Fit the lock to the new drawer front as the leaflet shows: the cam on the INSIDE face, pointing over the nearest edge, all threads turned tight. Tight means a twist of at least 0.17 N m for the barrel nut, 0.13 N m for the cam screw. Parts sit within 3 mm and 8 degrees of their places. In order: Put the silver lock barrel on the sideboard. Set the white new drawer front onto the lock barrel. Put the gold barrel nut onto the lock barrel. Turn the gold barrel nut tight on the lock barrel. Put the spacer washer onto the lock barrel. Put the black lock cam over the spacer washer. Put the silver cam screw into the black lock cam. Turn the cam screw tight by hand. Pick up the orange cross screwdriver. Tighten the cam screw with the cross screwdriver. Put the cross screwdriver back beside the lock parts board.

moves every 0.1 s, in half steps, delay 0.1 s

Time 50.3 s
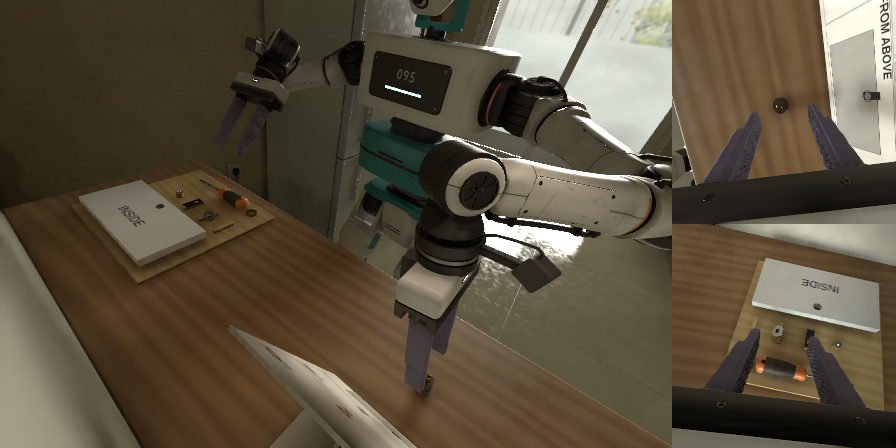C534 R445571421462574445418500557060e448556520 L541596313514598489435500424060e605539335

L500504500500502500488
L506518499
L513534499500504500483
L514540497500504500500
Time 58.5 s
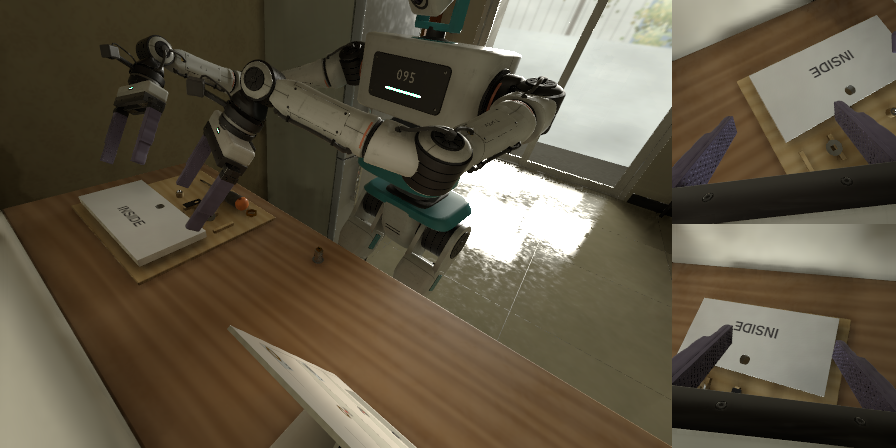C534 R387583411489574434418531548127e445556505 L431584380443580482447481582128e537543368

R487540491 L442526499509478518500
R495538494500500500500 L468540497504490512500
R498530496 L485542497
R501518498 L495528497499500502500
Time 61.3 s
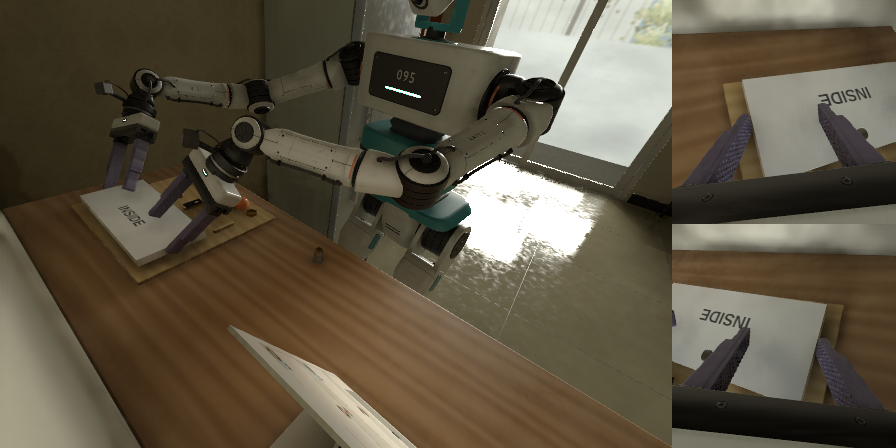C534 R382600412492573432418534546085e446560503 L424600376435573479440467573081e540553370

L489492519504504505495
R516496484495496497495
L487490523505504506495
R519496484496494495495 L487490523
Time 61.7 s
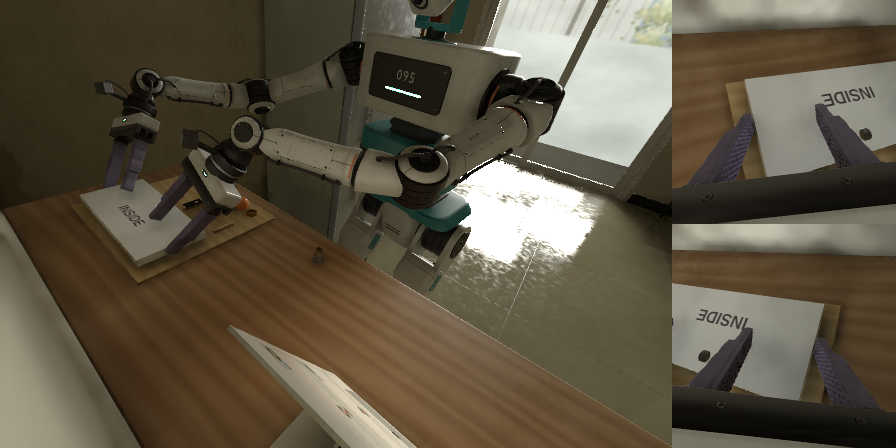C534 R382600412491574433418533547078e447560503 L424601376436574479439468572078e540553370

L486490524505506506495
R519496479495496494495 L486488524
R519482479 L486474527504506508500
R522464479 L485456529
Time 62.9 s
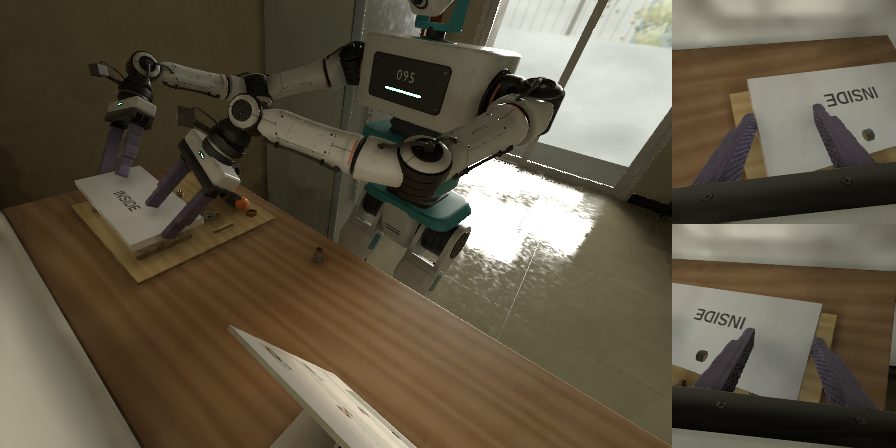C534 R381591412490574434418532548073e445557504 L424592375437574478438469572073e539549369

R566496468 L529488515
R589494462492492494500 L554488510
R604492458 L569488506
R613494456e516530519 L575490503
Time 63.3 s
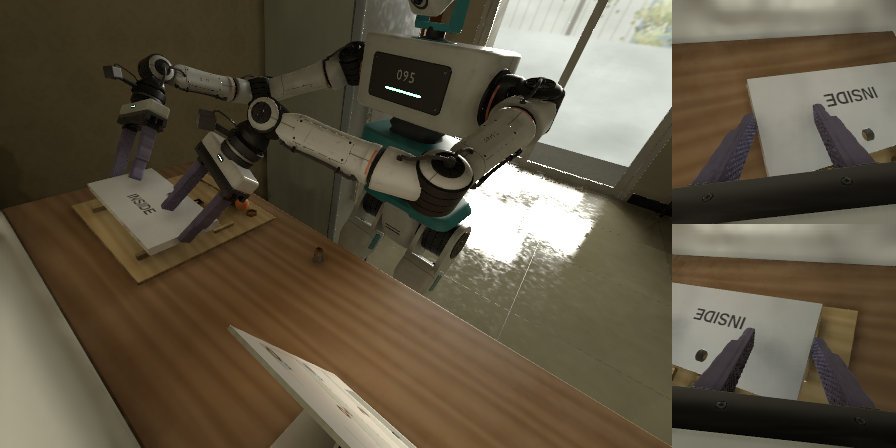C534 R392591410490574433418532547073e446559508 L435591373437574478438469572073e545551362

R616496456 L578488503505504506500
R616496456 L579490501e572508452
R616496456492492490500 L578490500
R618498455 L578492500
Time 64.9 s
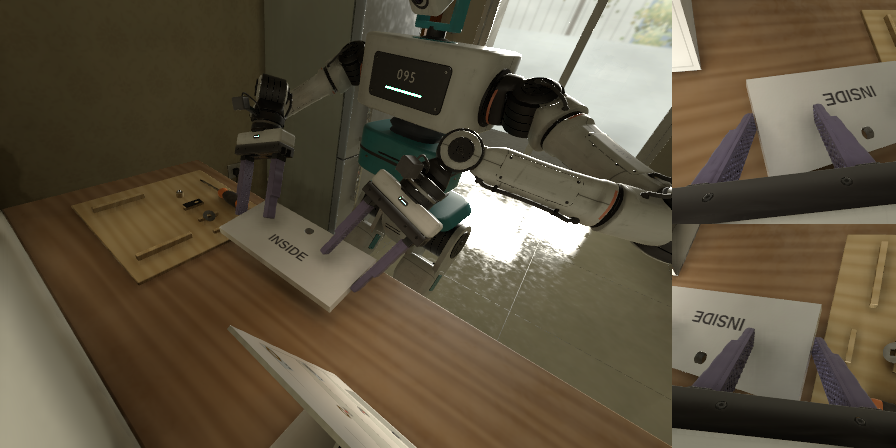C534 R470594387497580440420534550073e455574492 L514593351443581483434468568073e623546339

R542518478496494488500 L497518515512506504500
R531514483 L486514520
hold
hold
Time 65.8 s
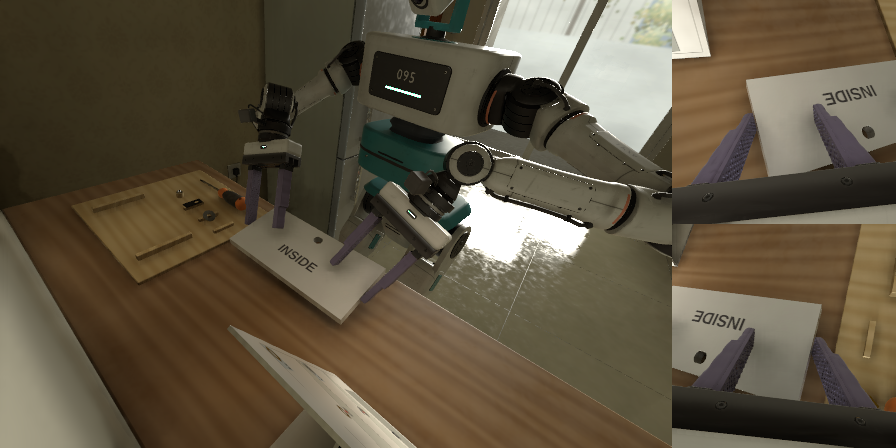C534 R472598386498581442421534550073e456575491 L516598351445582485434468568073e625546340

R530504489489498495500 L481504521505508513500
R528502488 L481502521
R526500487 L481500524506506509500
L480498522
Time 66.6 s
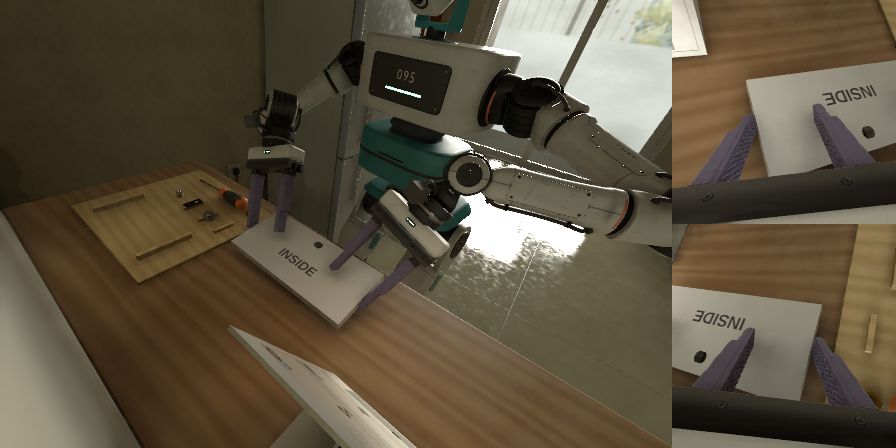C534 R472600387496580441421534551073e457577493 L516601351443581485436468570073e627547341

hold
R526494487
R526496487 L481494524
R526496487489494495500 L481494524505506511500
R525496485488494496500 L481494524504506512500
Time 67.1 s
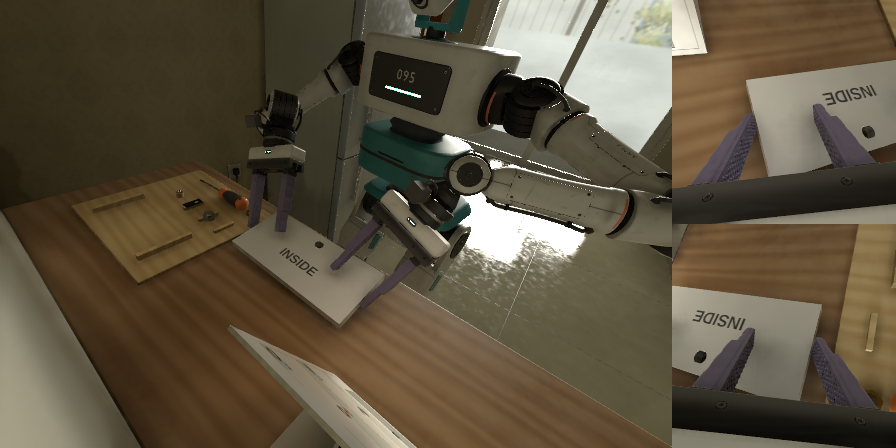C534 R473601387496580440421534551073e457578494 L516601351443581485436468570073e627547341

R525494485487496498500 L481494524499506516500
R526492487483496500500 L481492524496506519500
R526492487480494501500 L483492525497506518500
R526494487483494500500 L483492525499506516500
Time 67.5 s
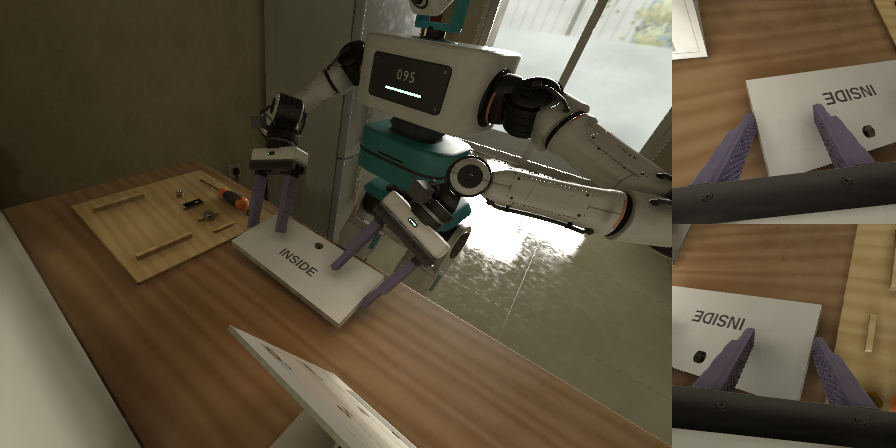C534 R473601387491576436419532549073e458579497 L516601351439577480438469572073e629547342

R526494487488494496500 L481494524501506513500
hold
hold
hold
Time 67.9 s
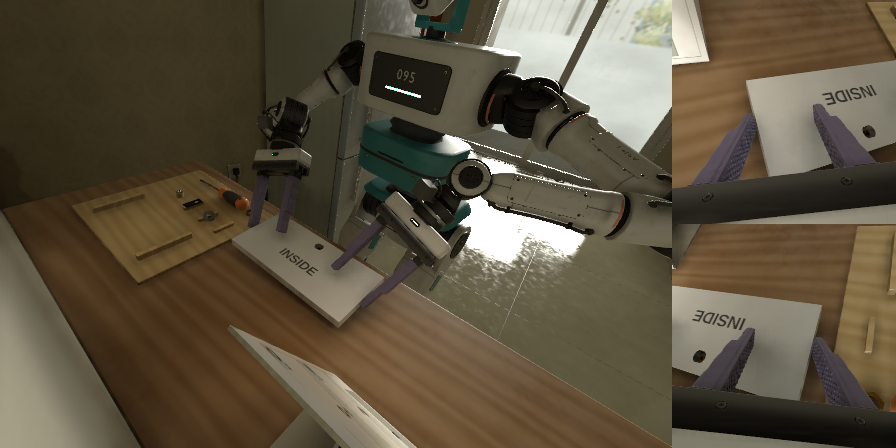C534 R473601387489574434418532548073e459580498 L516601351437575478438470573073e630548342

R526500487487492498500 L483498525500506514500
R528506488482492502500 L485506526496506519500
R528510488 L485510526
R525510485 L483508525506508509500e497502501
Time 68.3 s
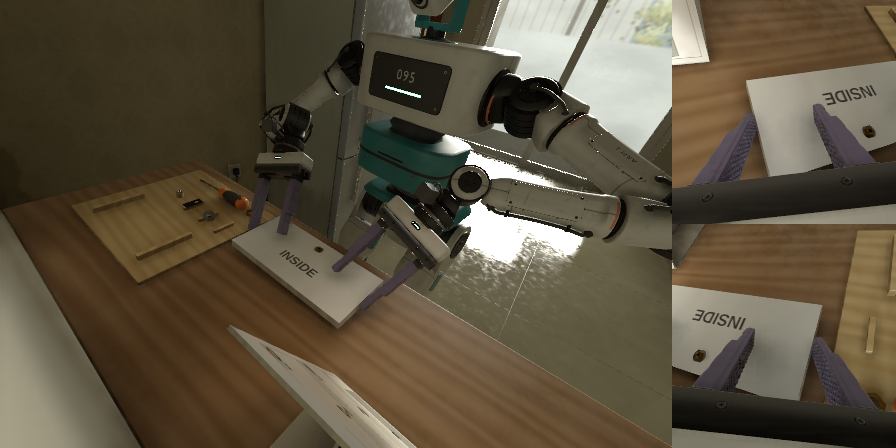C534 R473603388487570430417530546073e460582502 L517603351434571474440470574073e632549344

R525508485494494491500 L481506524
R525504485 L481500524
L481496524
L481494524
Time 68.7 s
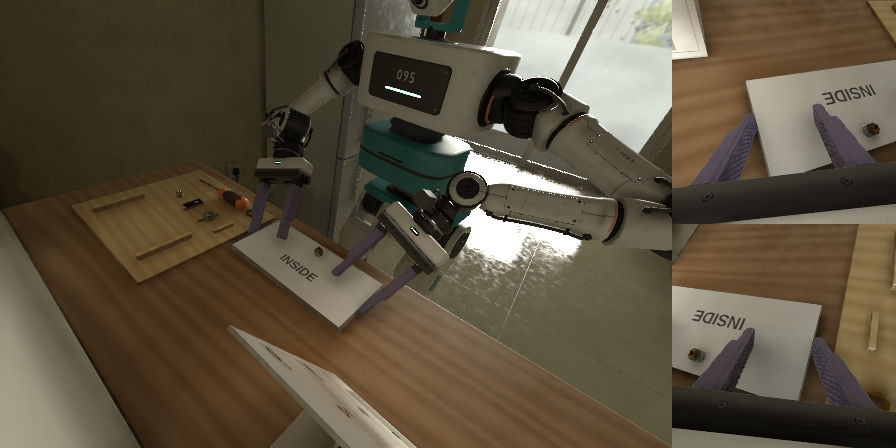C534 R473605387487571431417530547073e461582502 L517605351434571475440470574073e631549343

L481494524507506507500
hold
hold
hold
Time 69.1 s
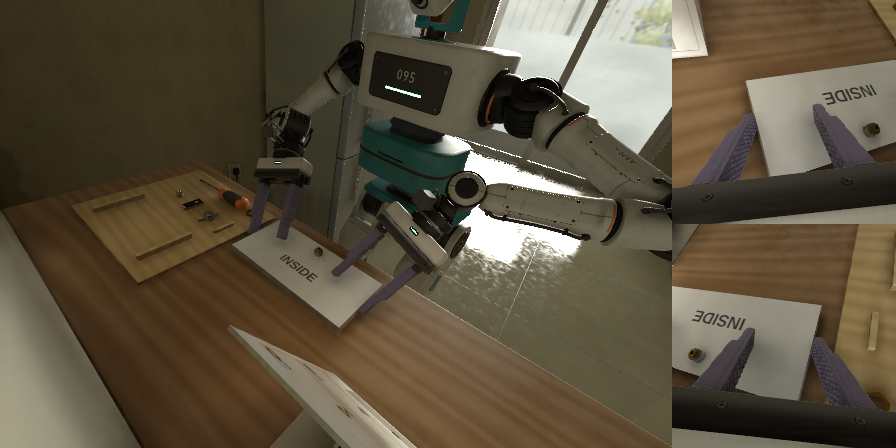C534 R473605387487571431417530547073e461582502 L517605351435572475439471574073e631550343

R520496489495494494500 L487494515505506506500
R510496492498498496500 L492496509502504504500
R502498497497500498500 L498498503501502503500
R497498501498500499500 L501498498502500501500
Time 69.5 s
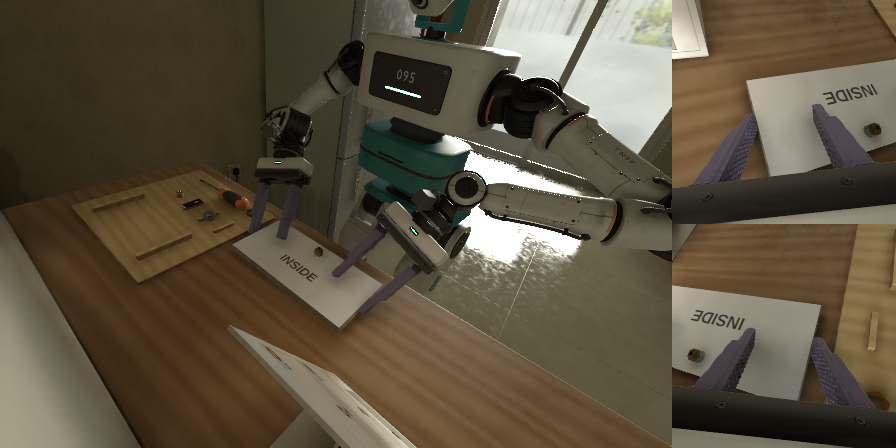C534 R473605387486571431417530547071e461582501 L517605351435572474439472574071e631550343

R496492502 L504494498
R493486503 L505488496
R495478504 L504478498
R499470502 L498472499497504501495
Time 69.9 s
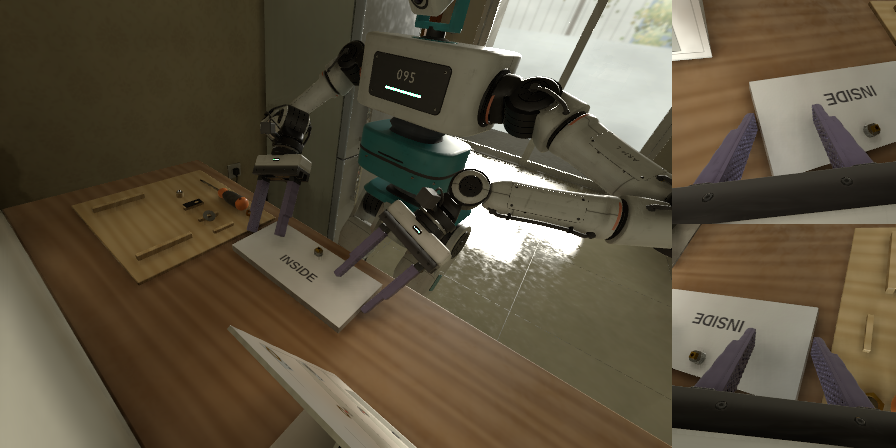C534 R472602388487571431417530547071e460581502 L518603351435572475439471574070e632548343

R499462502501496503500 L485472494491520499500
R497458505507490507495 L470478491485540494500
R490472515520474521500 L457490488476558493500
R486488524531456533500 L449502489470570494495e476484486
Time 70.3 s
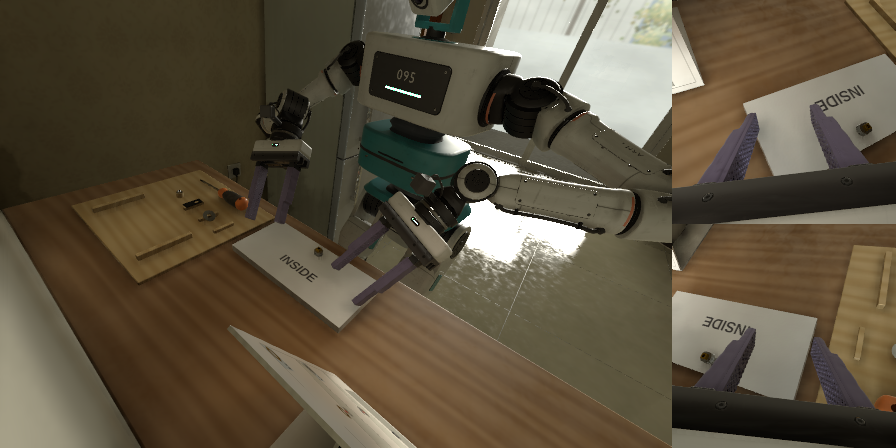C534 R471595390488574434411521540065e455575498 L512598349432572485461482590065e631545342

R482498534537444538496 L452510489470566498500e473488486
R481502538543434537500 L461516490474554502495e478496490
R480502540542430534496 L479524495484534501500
R480500540542426531500 L494528498493514500495
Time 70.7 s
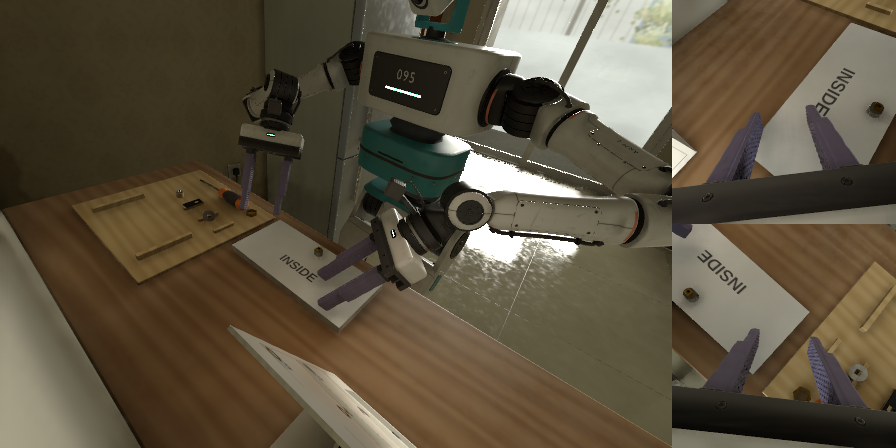C534 R467595396491587451400491502057e449565495 L504601347429571499497498600055e626544340

R482500541541424526495 L502524501498502499500
R481500538540422520500 L502514501501500498495
R481500538539420514496 L504510501499500497500
R481498538536418511500 L507512500501500496495
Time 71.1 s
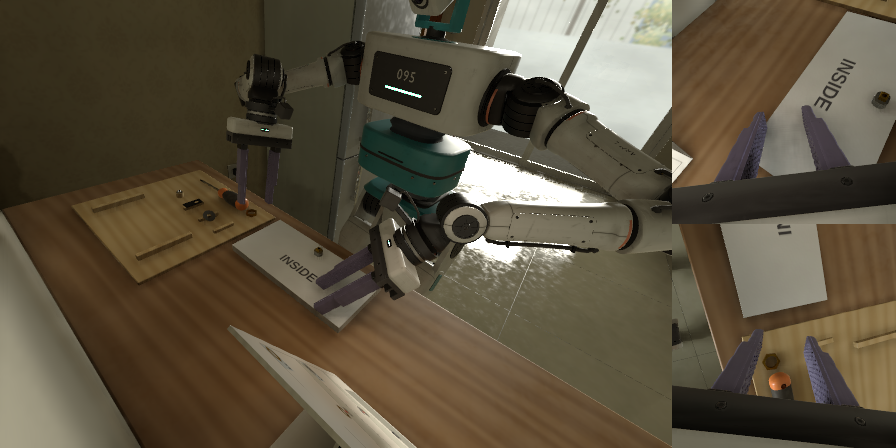C534 R463595406496598478424483437048e444552489 L503605347429571501501500600045e625545340

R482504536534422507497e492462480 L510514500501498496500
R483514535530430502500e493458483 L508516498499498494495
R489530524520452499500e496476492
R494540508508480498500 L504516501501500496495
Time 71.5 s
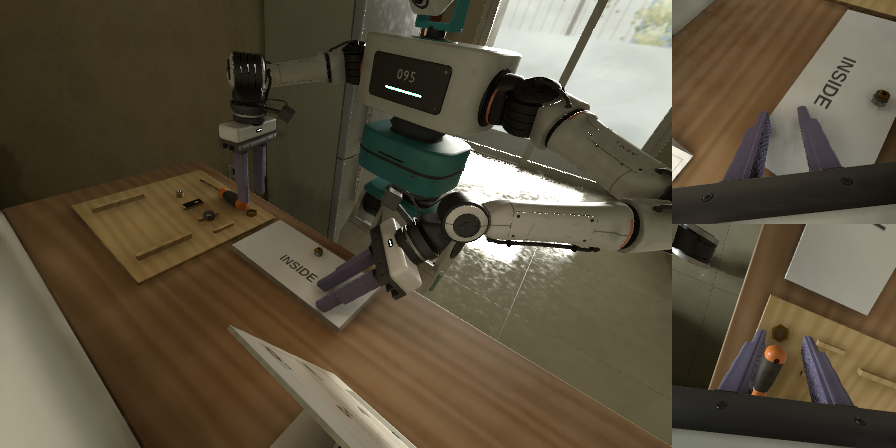C534 R459598413500600499464499407045e443545486 L504605347430572500500500600035e625545340

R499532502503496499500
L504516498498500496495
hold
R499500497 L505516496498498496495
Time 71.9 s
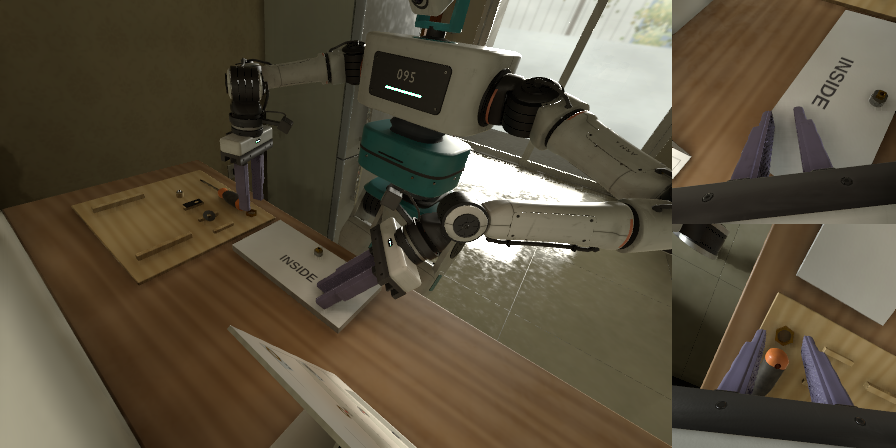C534 R459602414500600500466500406045e443546486 L504605348430571501501500600026e625545340

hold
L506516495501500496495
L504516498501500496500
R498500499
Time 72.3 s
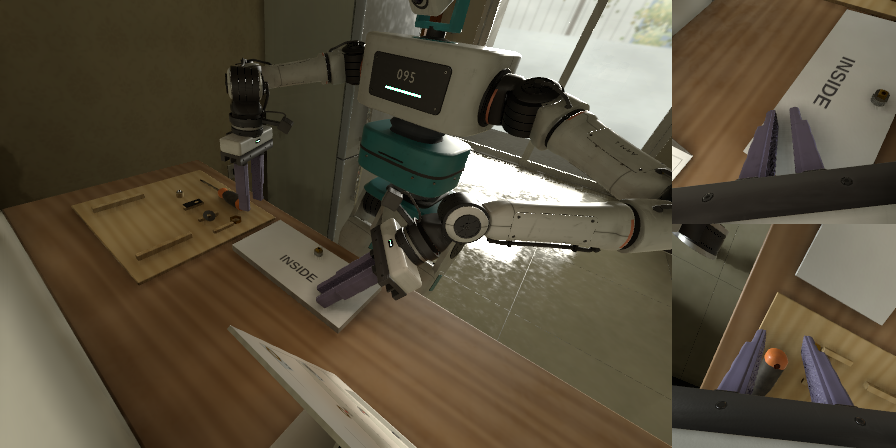C534 R459602413500600500466500406045e443546486 L504605347430571501501499600016e625545340

R495496494500514500500
R487492486500534500500
R481488482500554500500
R477490477500568500500
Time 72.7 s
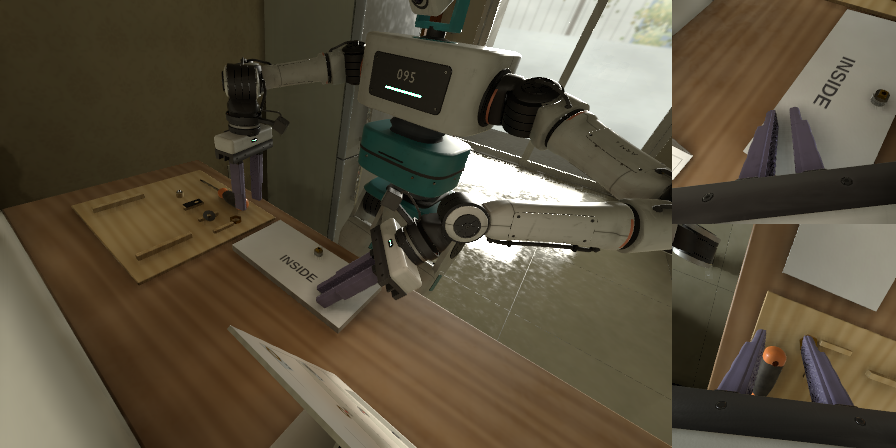C534 R457600411500600500445500417045e443546484 L504605347430571500500500600016e625545340

R477498474500574500500
R475510476500572500500
R479514481500558500500
R486512485500542500500
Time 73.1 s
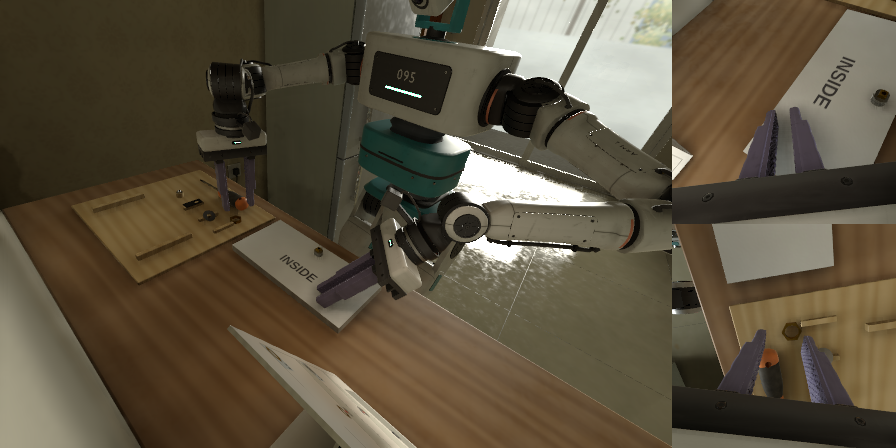C534 R452601406500600500411500454045e444547480 L504605347430571500500500600016e625545340

R491508492500522500500
R498504496500508500500
hold
hold
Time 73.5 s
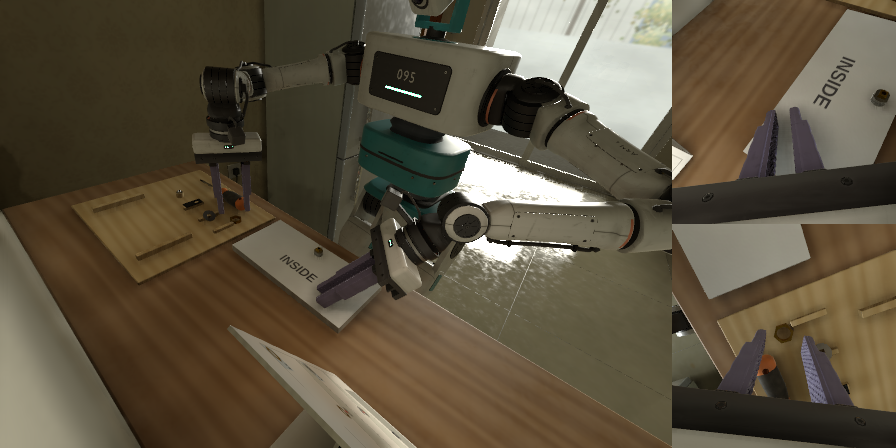C534 R451602405500600500407500464045e445547479 L504605347430571500500500600016e625545340

R500514500500506500495
R500526500500512500500
R500526500500512500500
R498520499
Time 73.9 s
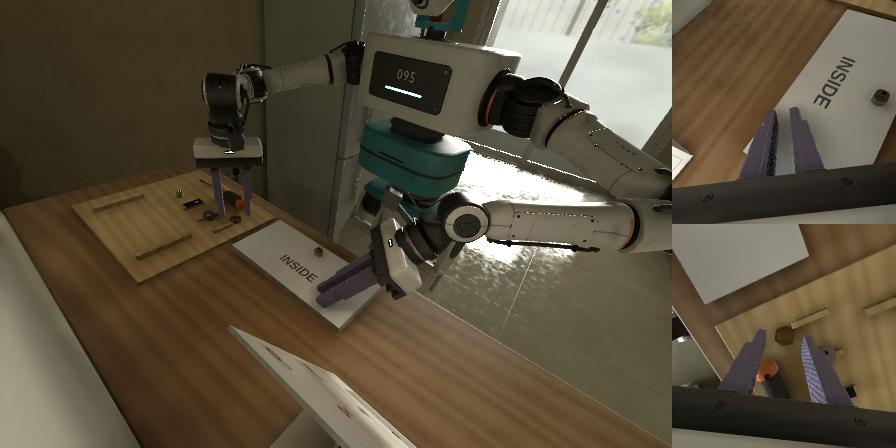C534 R451606405500600500404500471045e445549479 L504605347430571500500500600016e625545340

R498518499
R500516500500500500495
R501510498
hold
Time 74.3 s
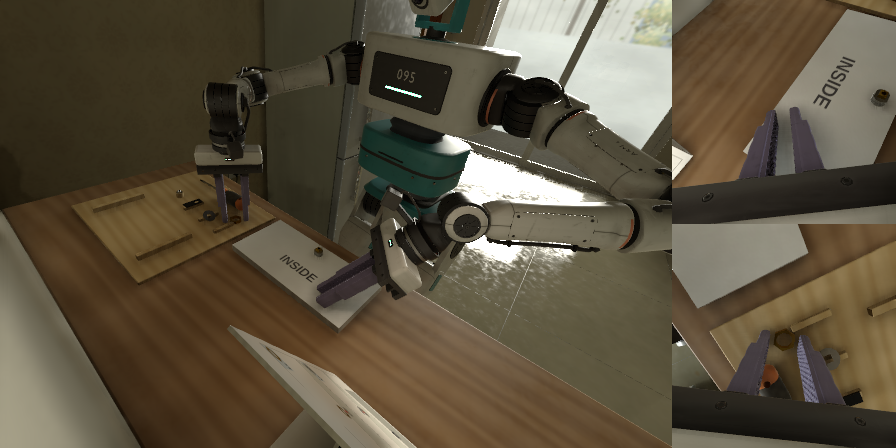C534 R451609405500600500404500471035e445550480 L504605347430571500500500600016e625545340

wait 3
R498500499500500500497
R499502497
hold
hold
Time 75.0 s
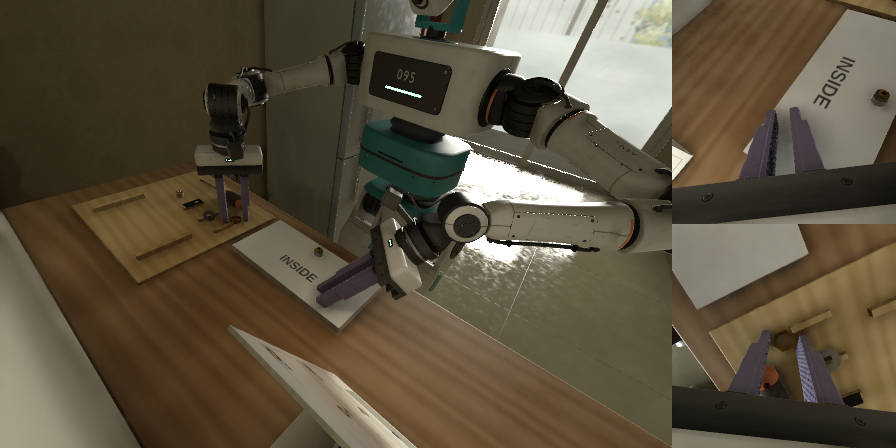C534 R451609405500600500404500471032e446550479 L504605347430571500500500600016e625545340

R498500499
hold
hold
hold
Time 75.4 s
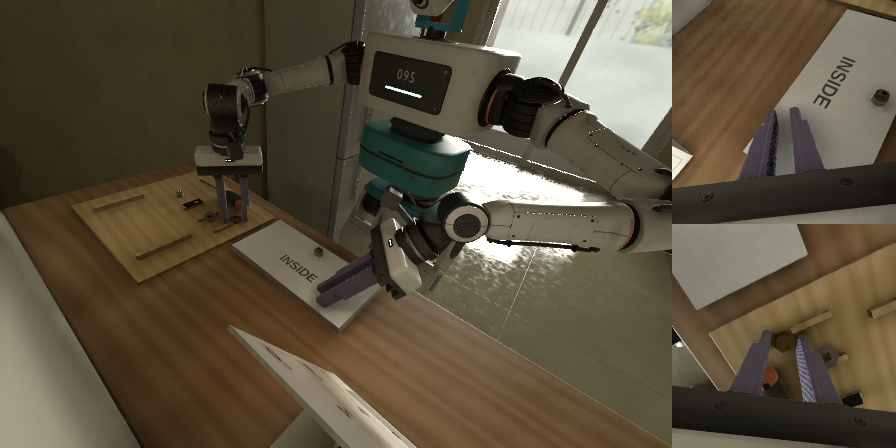C534 R451609405500600500404500471032e446550479 L504605347430571500500500600016e625545340

R500502500500500500497
hold
hold
R498500499502500501497
hold
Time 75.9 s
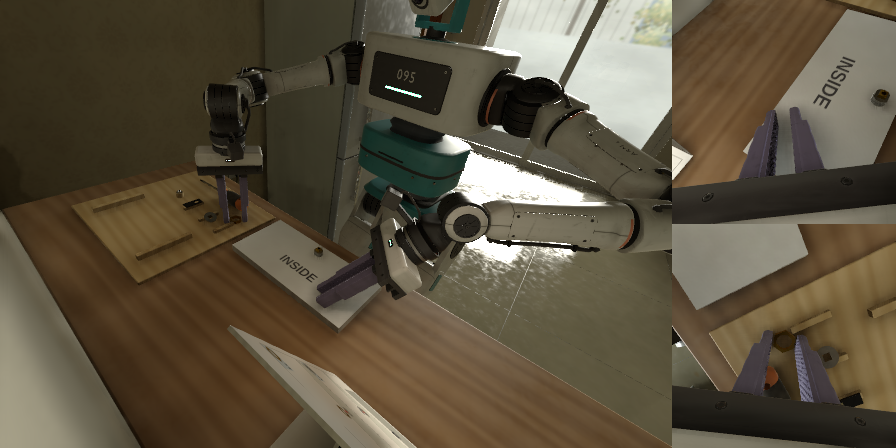C534 R451609405500600500404500471029e445550480 L504605347430571500500500600016e625545340

R499500497500500500497
hold
R500502500500500500497
hold
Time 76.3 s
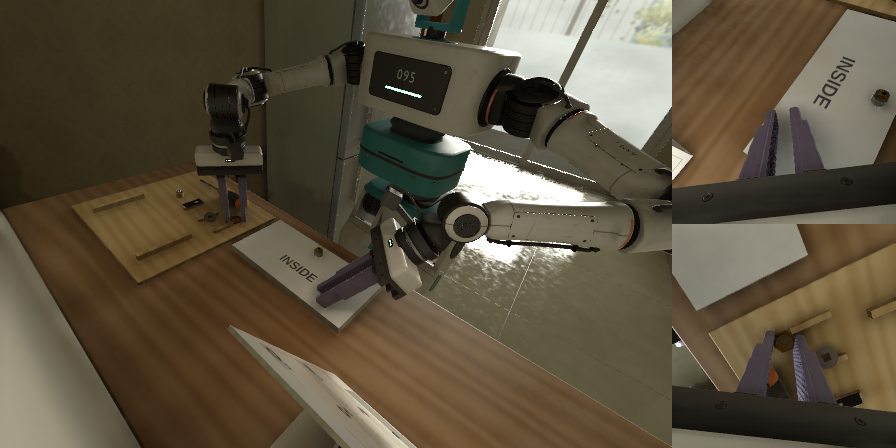C534 R451609405500600500404500471025e446550479 L504605347430571500500500600016e625545340

hold
R498494499500500500497
R498478499
R502456497500496500500
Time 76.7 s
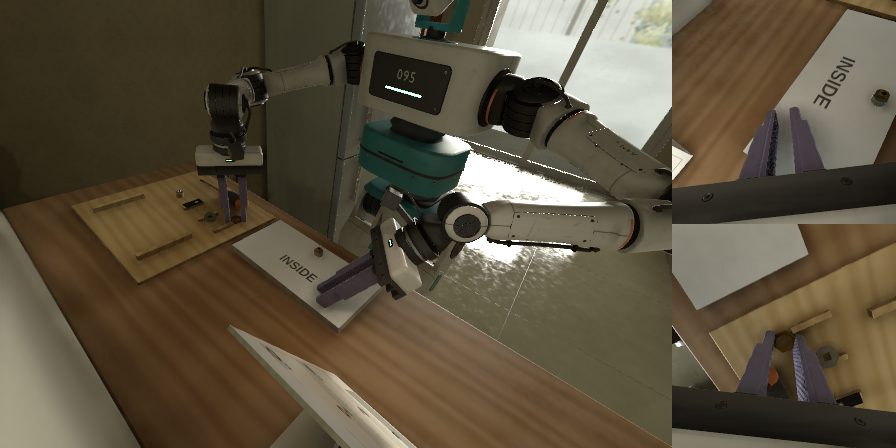C534 R451608405500600500404500471025e445550479 L504605347430571500500500600016e625545340

R506434495501490498500
R521438488501468498500e495454482
R543460476501434498500e500456471
R556482468503410499500e510478461
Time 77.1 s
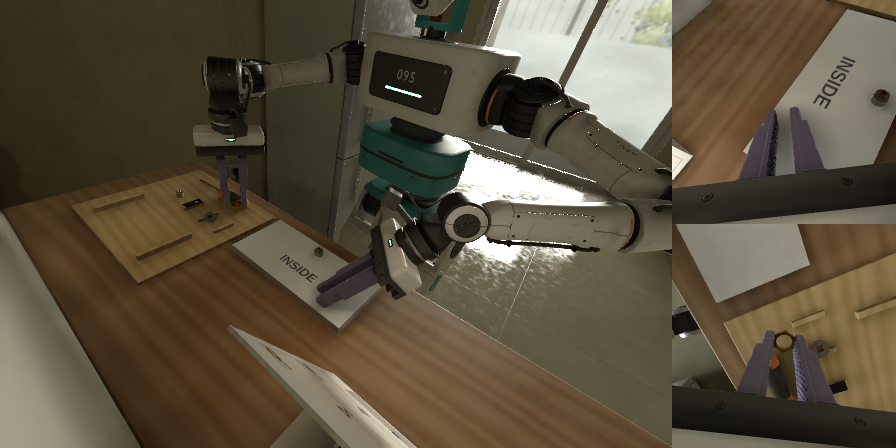C534 R453596404500600500408500460025e445543477 L504605347430571500500500600016e625545340

R561494464501402498500
R561500464501402498500
R561500464501402498500
R561500464499402497500
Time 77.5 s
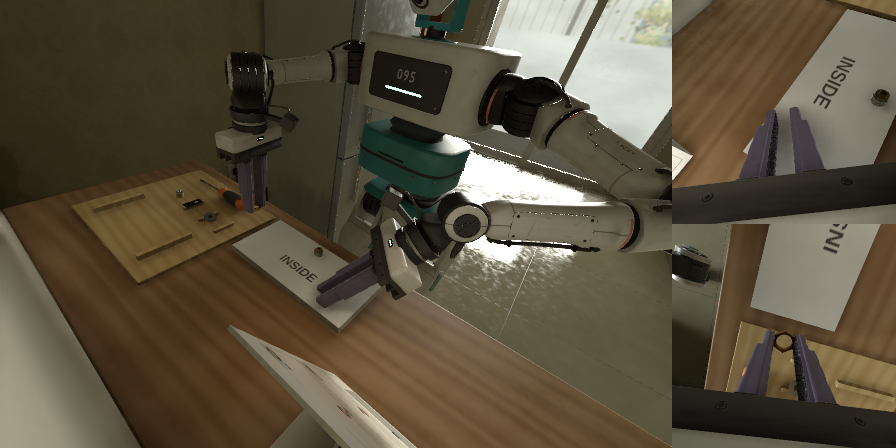C534 R466594397500600501456501410025e448540468 L504605347430571500500500600016e625545340

R560500466499402497500
R560500466499402497500
R560500466499402497500
R560500466499402497500
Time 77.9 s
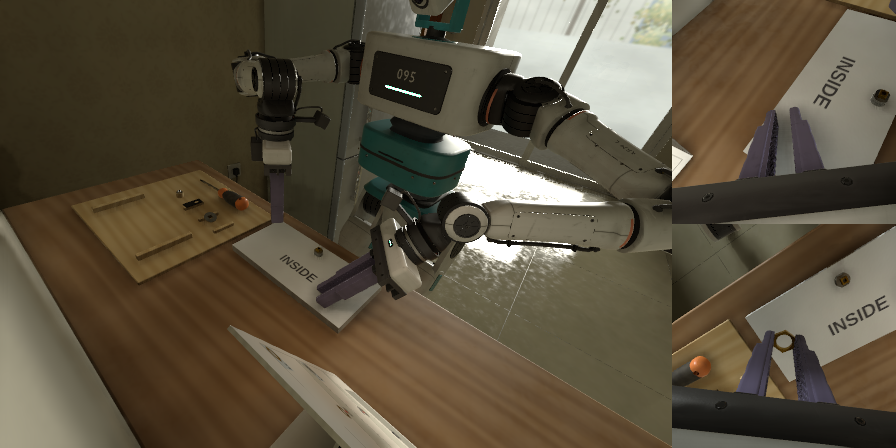C534 R482594389501600502537501407025e454538455 L504605347430571500500500600016e625545340

R561500464498404499500
R561500464498404499500
R557502467499404497500
R549512471499418497500
